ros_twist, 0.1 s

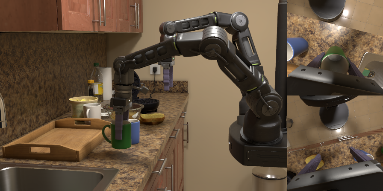R 455 -84 223, 0 0 -100, 0 100 0, 110. L 586 276 88, 6 0 -100, 0 100 0, 78. Camera 223 1633 455, 20 -97 -16, -98 -20 -1

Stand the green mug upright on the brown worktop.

right_twist: {linear: {x: 0.000, y: 0.000, z: 0.000}, angular: {x: 0.00, y: 0.00, z: 0.00}}
right_gripper: {position: 0.110}
left_twist: {linear: {x: 0.079, y: -0.121, z: -0.056}, angular: {x: 0.00, y: 0.00, z: 0.00}}
left_gripper: {position: 0.068}
